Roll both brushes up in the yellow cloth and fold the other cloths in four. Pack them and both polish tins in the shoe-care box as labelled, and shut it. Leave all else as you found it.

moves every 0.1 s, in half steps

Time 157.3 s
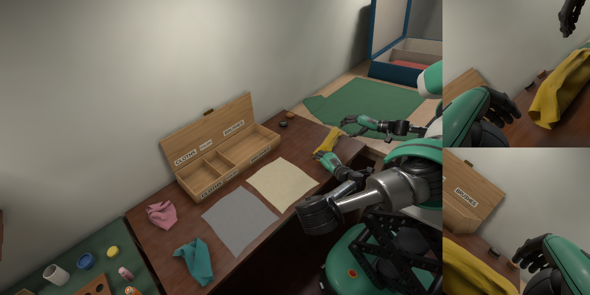C541 R636701483447574541441433545057t515511625i521583626m504583626r487583622l472585610e757686427 L593712442485579559519561423046t515484624i521423625m504422625r487422622l472420609e545657341

R470486497498504500500t500498500i500502500m500502500r500502500l500502500e472522522 L470496495494514499500
R467488499t500493500i500507500m500507500r500507499l501504499e468524522 L472496496496514499500t501503500i500497500m500498500r500498500l500498500
R467488499498504498500t500498500i500502500m500502500r500502499l500501500 L474496496496512499500r500498500l500498500
R466490498t500493500i500507500m500507500r500507500l500507498 L474496498494512499500t500503500i500498500m500498500r500498500l500498500
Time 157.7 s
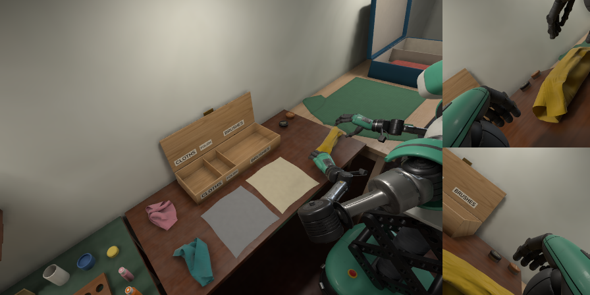C541 R629699482449575542442434548067t515506625i521588626m504588626r487588621l473588610e751691431 L587711440492582557511557419052t515487624i521419625m503420625r487419622l472417610e545651333

R466488496498504498500t500497500i500503500m500503500r500503500l499506498 L474494498494512501500t500502500i500498500r500498500l500498500
R466490498t500492500i500508500m500508500r500508500l500508497 L474494498496512501500t500503500i500498500m501497500r500497500l500498500
R466490498498504500500t500497500i500503500m500503500r500503500l500504498 L478494499496514499500i500498500
R467492499t500492500i500507500m500508500r500508500l500507497 L478494499496514499500t500502500i500498500m500497500r500498500l500498500
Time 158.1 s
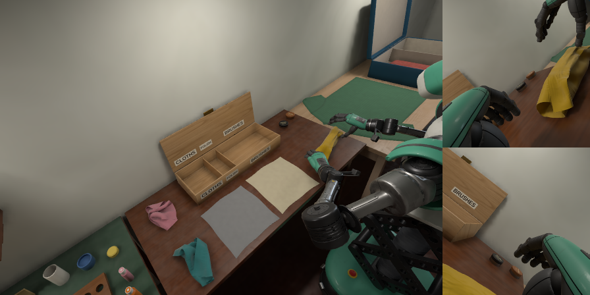C541 R622697482451576542443435550080t515499625i521595626m504594626r487595622l473595607e742696434 L582710440498584554504555416057t515490624i521417625m504417625r487416622l472414609e546647327

R469492499500502500500t500496500i500503500m500504500r500504500 L476496499494512499500t500502500i500498500r500498500
R473494502500502500500t500492499i500507500m500508500r500508500l499507497 L478494499494512501500t500502500i500498500m500498500r500498500l500498500
R475494502t500497500i500504500m501504500r500504500l500503498 L480494499496512501500t500502500i500498500m500498500r500498500
R479496503500502500500t500494498i500506498m501507499r500506500l500505497 L480496499496510501500t500502500i500498500m500498500r500498500l501498500
